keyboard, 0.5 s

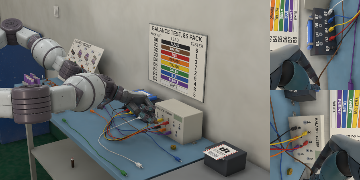R 71 629 1455, 64 60 -48, 65 -8 76, 0, tips 20 44 153, 24 70 156, 9 54 80. L -173 642 1893, 17 62 77, -99 9 15, 0, tips 19 -45 153, 24 -70 155, 9 -54 80. Base. Camera 763, 0 32 95, 100 0 0

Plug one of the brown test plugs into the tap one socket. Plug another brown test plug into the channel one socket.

R> a15 r2 w25 q21 thumb 0 1 -1 index 0 -1 -1 middle 0 1 -1 L> a2 r10 s36 e14 thumb 1 1 0 middle 0 -2 -1
